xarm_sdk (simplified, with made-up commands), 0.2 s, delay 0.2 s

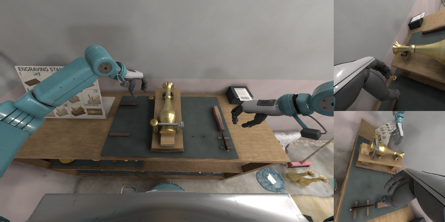R 363 -292 203, 0 0 -100, 65 76 0, 16, tips 16 31 124, 24 62 125, 7 62 125. L 536 134 208, -1 0 -100, -85 53 1, 44, tips 15 -17 124, 24 -76 126, 7 -76 126. Base. Head 0 52. Camera 129 0 578, 61 0 -79, 0 -100 0
right.set_servo_cartesian([363.1, -291.8, 202.7, -180.0, -0.2, 139.3])
right.set_gripper_position(141)
right.move_thumb(15.6, 31.2, 124.3)
right.move_index(24.1, 62.1, 125.2)
right.move_middle(6.9, 62.1, 125.4)
left.set_servo_cartesian([536.2, 134.2, 208.4, 179.5, -0.1, -122.2])
left.set_gripper_position(390)
left.move_thumb(15.1, -17.2, 124.2)
left.move_index(23.8, -76.2, 125.6)
left.move_middle(6.6, -76.5, 125.7)
base.move(0.0, 0.0, 0.0)
head.move(0.0, 52.1)

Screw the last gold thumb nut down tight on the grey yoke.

right.set_servo_cartesian([363.3, -291.7, 202.5, -179.8, -0.1, 139.2])
right.set_gripper_position(144)
right.move_thumb(15.5, 30.5, 124.3)
right.move_index(24.1, 62.3, 125.2)
right.move_middle(6.9, 62.1, 125.3)
left.set_servo_cartesian([607.5, 121.4, 146.2, 179.9, 0.1, -114.0])
left.set_gripper_position(393)
left.move_thumb(15.2, -17.0, 124.3)
left.move_index(23.7, -76.2, 125.6)
base.move(-0.1, 0.0, 0.0)
